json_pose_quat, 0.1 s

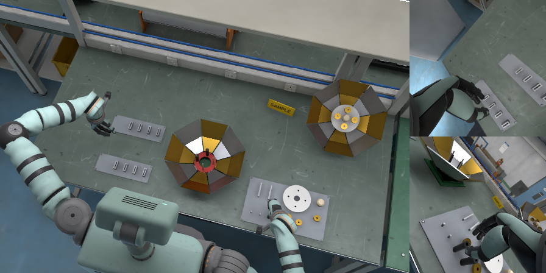R 320 -345 90, 0 0 -100, 96 26 0, 25, tips 12 21 105, 18 58 105, 3 58 106. L 429 320 217, -1 -59 -80, 15 -80 59, 16, tips 13 -25 105, 20 -54 105, 6 -54 106. Base. Camera -142 -235 1718, 39 12 -91, 27 -96 -1
{"right": {"position": [0.320, -0.345, 0.090], "rotation": [0.000, -0.607, -0.795, -0.002], "gripper": 0.025, "thumb": [0.012, 0.021, 0.105], "index": [0.018, 0.058, 0.105], "middle": [0.003, 0.058, 0.106]}, "left": {"position": [0.429, 0.320, 0.217], "rotation": [0.312, 0.947, 0.070, -0.029], "gripper": 0.016, "thumb": [0.013, -0.025, 0.105], "index": [0.020, -0.054, 0.105], "middle": [0.006, -0.054, 0.106]}, "base": [0.000, 0.000, 0.000]}

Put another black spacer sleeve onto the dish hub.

{"right": {"position": [0.321, -0.344, 0.090], "gripper": 0.024, "thumb": [0.013, 0.021, 0.105], "index": [0.017, 0.057, 0.105]}, "left": {"position": [0.428, 0.320, 0.217], "gripper": 0.017, "index": [0.020, -0.053, 0.105]}}
